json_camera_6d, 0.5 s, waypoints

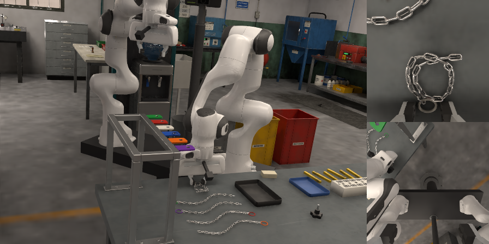R -122 -273 1520, -9 95 29, -88 -21 42, 80. L 57 229 1510, -9 95 29, -94 1 -33, 32. Camera 667, 9 -95 -29
{"right": {"position": [-0.122, -0.273, 1.520], "rotation": [-0.457, 0.221, -0.862, -0.885, -0.211, 0.415], "gripper": 0.080}, "left": {"position": [0.057, 0.229, 1.510], "rotation": [0.318, 0.306, -0.897, -0.944, 0.013, -0.330], "gripper": 0.032}}

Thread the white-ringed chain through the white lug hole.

{"right": {"position": [-0.122, -0.273, 1.520], "rotation": [-0.457, 0.221, -0.862, -0.885, -0.211, 0.415], "gripper": 0.080}, "left": {"position": [0.057, 0.230, 1.510], "rotation": [0.318, 0.306, -0.898, -0.944, 0.014, -0.329], "gripper": 0.000}}
